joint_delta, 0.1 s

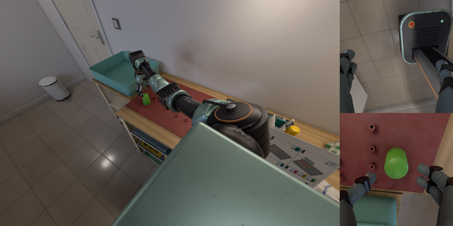R joints 57 20 45 11 -103 -122, 642 -433 982, 0 0 -100, -29 96 0, 65, tips 0 -42 145, 12 41 146, -12 41 146. L joints -50 14 133 11 -85 90, 146 259 788, -5 -4 -100, -16 -99 4, 126, tips 0 75 145, 12 -74 147, -12 -74 147. Torso joints 766. Base. Head -50 51. Camera 101 -59 1522, 40 -48 -78, -77 -64 0

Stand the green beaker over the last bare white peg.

R503501496499501499501t500500500i500501500m500500500 E500500
